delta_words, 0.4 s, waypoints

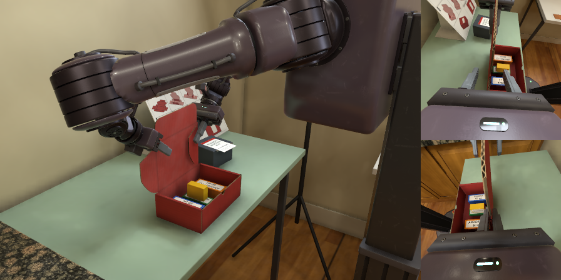R -45 453 1089, -37 64 -67, -87 3 50, 7. L -139 421 933, 40 64 65, 86 -3 -51, 56. Base. Camera 632, 1 39 92, 100 -1 0

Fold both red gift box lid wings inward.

R right 0 tipaway 0 close 7 L left 34 up 42 near 47 tipaway 0 B500500500
